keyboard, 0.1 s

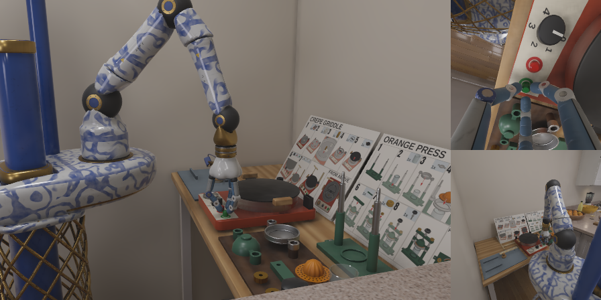R 1 396 1024, 0 100 -1, 99 0 11, 18, tips 0 -16 147, 15 8 147, -16 9 147. Base. Camera 462, 0 22 98, 100 0 0

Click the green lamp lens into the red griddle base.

> f1 x8 middle 2 -1 0
